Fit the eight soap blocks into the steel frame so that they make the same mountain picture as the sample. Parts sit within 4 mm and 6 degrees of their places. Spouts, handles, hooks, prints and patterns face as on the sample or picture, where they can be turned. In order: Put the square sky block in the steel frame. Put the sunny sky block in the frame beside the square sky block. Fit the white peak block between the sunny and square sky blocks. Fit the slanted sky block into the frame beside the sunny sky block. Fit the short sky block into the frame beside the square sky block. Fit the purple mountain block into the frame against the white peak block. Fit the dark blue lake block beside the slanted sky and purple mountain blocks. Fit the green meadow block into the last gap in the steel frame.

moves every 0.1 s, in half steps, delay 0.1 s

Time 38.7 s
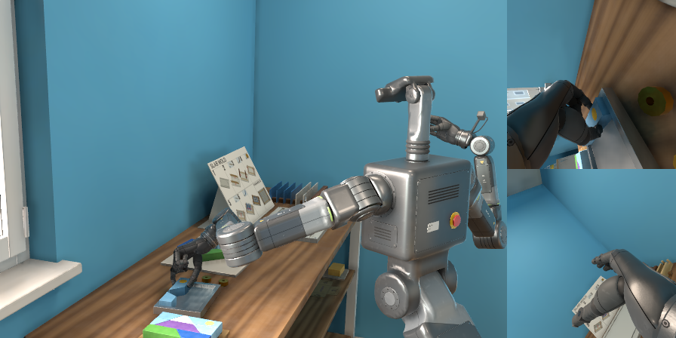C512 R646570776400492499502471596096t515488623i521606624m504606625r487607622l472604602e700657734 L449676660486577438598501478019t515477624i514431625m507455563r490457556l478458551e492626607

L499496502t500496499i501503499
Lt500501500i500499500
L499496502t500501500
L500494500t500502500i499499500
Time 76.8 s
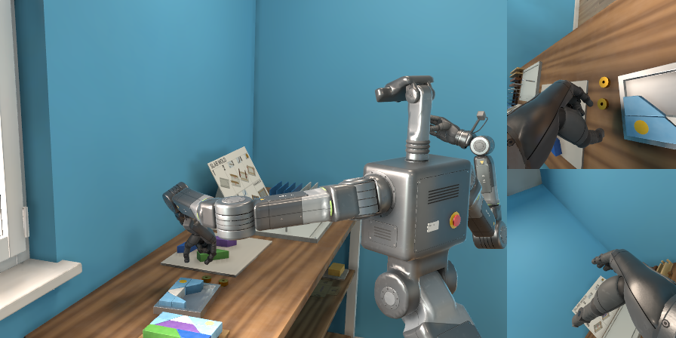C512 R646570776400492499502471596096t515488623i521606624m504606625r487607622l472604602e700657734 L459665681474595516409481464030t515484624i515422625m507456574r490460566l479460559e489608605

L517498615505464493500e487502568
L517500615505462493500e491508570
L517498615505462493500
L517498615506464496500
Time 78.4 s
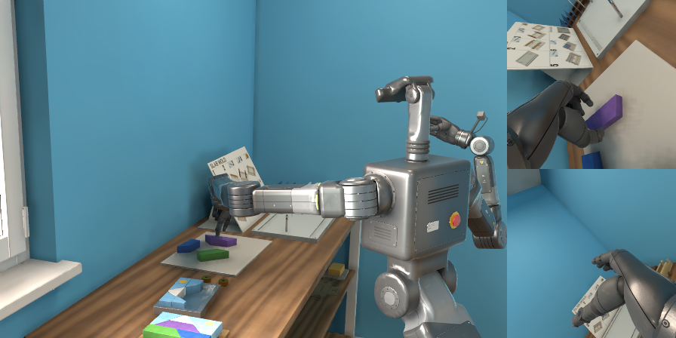C512 R646570777400492499502472596096t515488623i521606624m504606625r487607622l472604602e700657734 L472669761477597507471500404030t515484624i515422625m507456574r490460566l479460559e495612662

hold
hold
hold
hold
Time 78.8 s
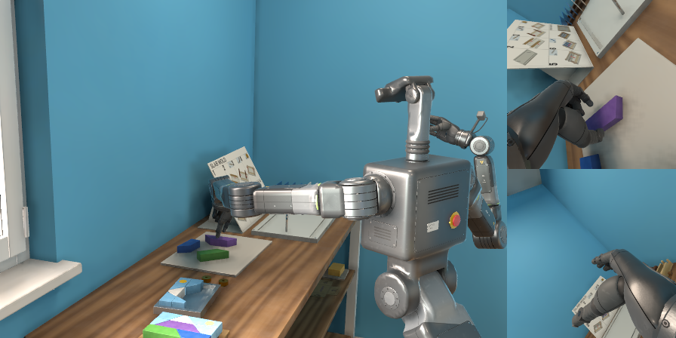C512 R646570777400492499502472596096t515488623i521606624m504606625r487607622l472604602e700657734 L472670762477597507471500404030t515484624i515422625m507456574r490460566l479460559e495613663

L498498495
L499498493
hold
hold
hold
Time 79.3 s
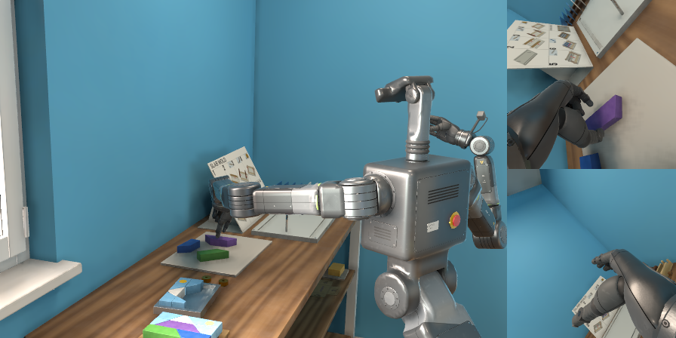C512 R646570777400492499502472596096t515488623i521606624m504606625r487607622l472604602e700657734 L472670761477597507471500404030t515484624i515422625m507456574r490460566l479460559e495612662

L496510498
L494522500
L493528501
L495522502
hold
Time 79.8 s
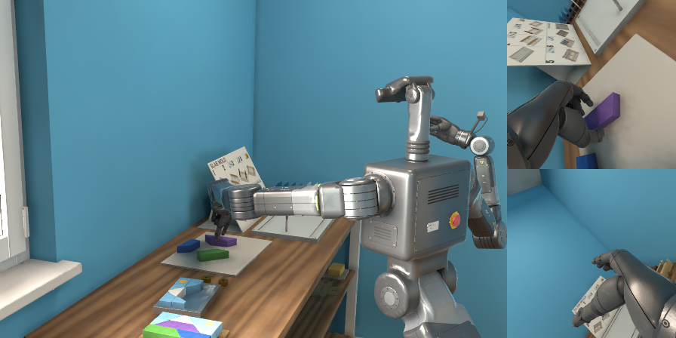C512 R646570777400492499502472596096t515488623i521606624m504606625r487607622l472604602e700657734 L471673761477597507471500404030t515484624i515422625m507456574r490460566l479460559e496615663

hold
L497498497
hold
hold
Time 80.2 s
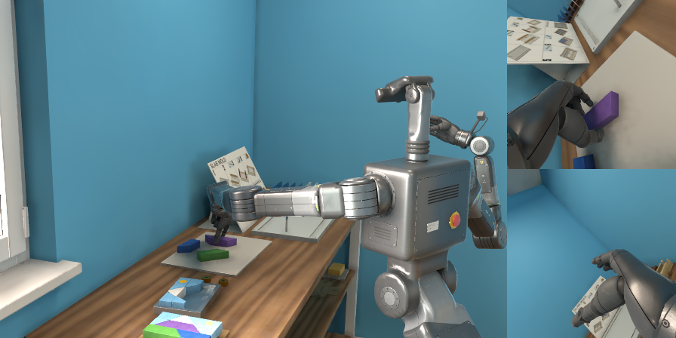C512 R646570777400492499502472596096t515488623i521606624m504606625r487607622l472604602e700657734 L470675762477597507471500404030t515484624i515422625m507456574r490460566l479460559e496615664

Lt500495500i500505500
L501500498
Li500505500
L500502500t500496500i500504500
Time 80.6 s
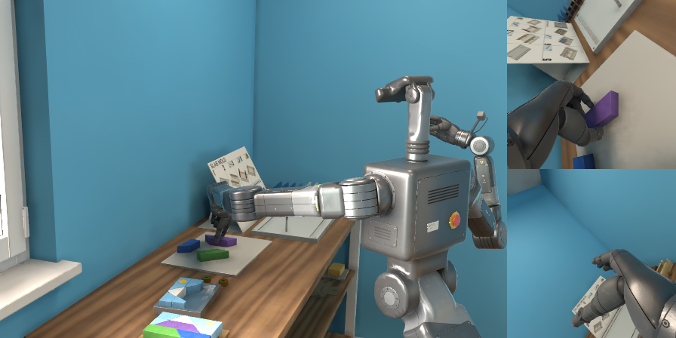C512 R646570777400492499502472596096t515488623i521606624m504606625r487607622l472604602e700657734 L471675762477597507471500404024t515480624i515426625m507456574r490460566l479460559e496616664

L499500497t500496500i500504500
L499500497t500496500i500504500
L499498497t501500500i500501500
Lt501495499i501506499r500500499
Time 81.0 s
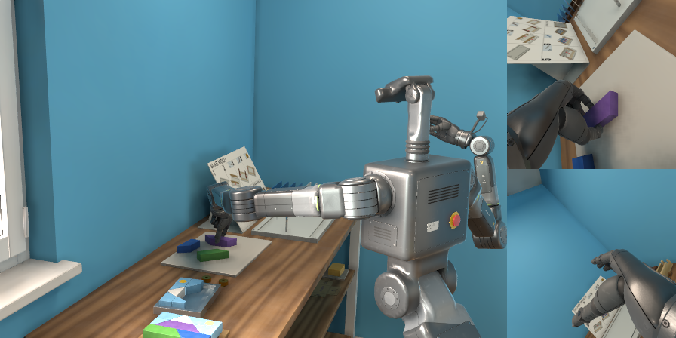C512 R646570777400492499502472596096t515488623i521606624m504606625r487607622l472604602e700657734 L470675762477597507471500404020t515478625i515429626m507456574r490460566l479460559e496616664

Lt501489498i501511498m500500497r500500497l500500497
L499496497t501486497i502514497
L499492497i501513497m500500497r500500497
L499486497t501485496i502514496m500500497r500500497l501500498
L501466498m500500497l501499498
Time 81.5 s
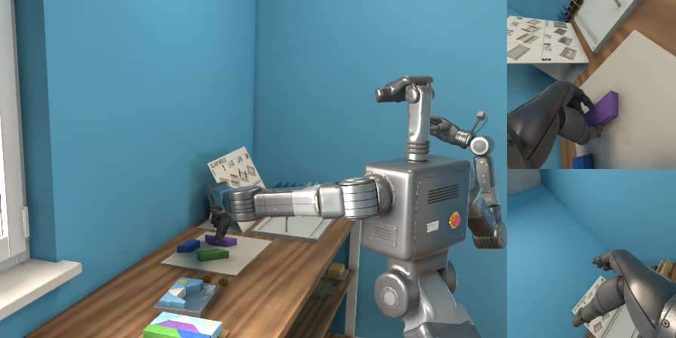C512 R646570777400492499502472596096t515488623i521606624m504606625r487607622l472604602e700657734 L470675762477597507471500404018t515477624i516431625m507456571r491460563l479460557e496616663

L499448493500502500500m500500497r500500497l500500498
L497438466498512499500m500500497r500500497l500500498
L493444432496524500500e471470440
L491460403495534502500m500500497r499499497l500499498
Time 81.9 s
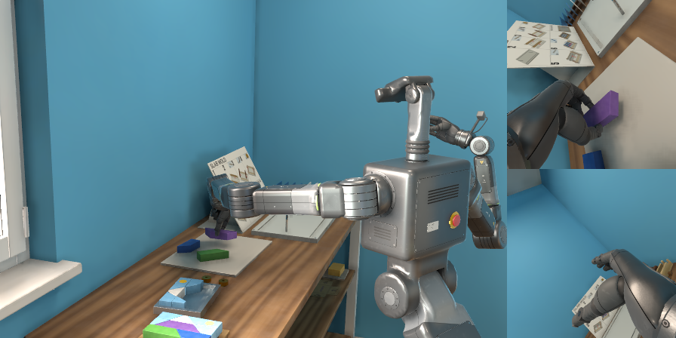C512 R646570777400492499502472596096t515488623i521606624m504606625r487607622l472604602e700657734 L470667760477597507469499405018t515476624i516431625m507456567r491460560l479460554e494612661

L488478387492538503500
L488492382492540503500
L489496381492542503500t501486497m500499498r500499499l500499499
L490498383492544503500
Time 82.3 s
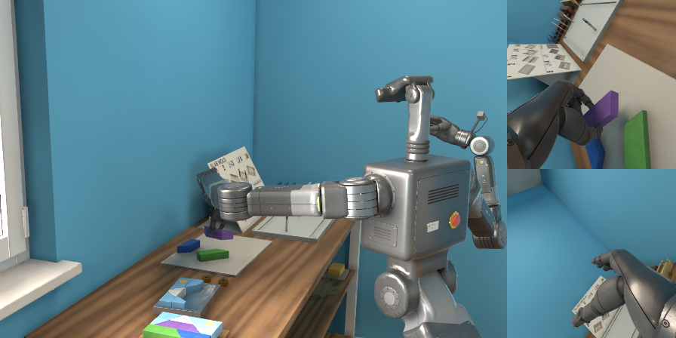C512 R646570777400492499502472596096t515488623i521606624m504606625r487607622l472604602e700657734 L468662740476597508447494415018t515476624i516431625m507456564r490460557l478459552e488609644

L490500383491544505500e492494421
L489500381493544506500r500498499l500500499e494488422
L489500381493542506500e500494422
L488500382493542506500e503492425
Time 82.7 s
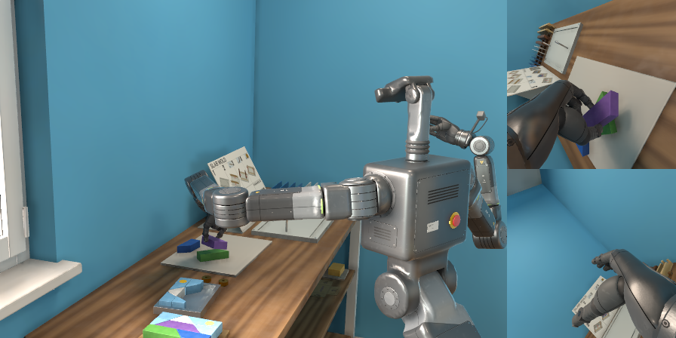C512 R646570777400492499502472596096t515488623i521606624m504606625r487607622l472604602e700658734 L466661718475596511426488434019t515476624i516431625m507455563r490459557l478458551e486609628

L490500383493542506500
L489502381493542506500
L490498383495542507500
L488500382497542507500
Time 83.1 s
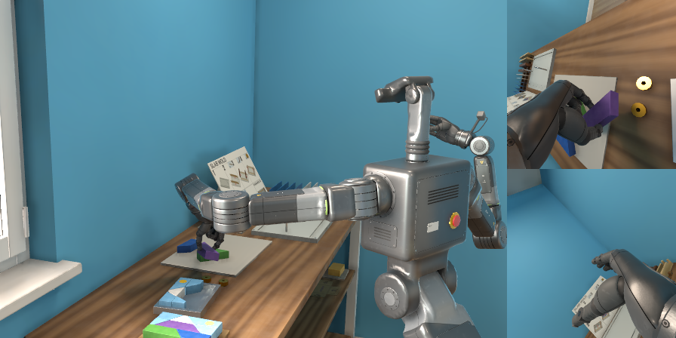C512 R646570777400492499502472596096t515488623i521606624m504606625r487607622l472604602e701657734 L464661695474596515411483457019t515476624i516431625m507455563r490457556l478458551e487607613

L488502382497544507500
L489500385497542507500
L489500385497542507500
L489504385499540508500
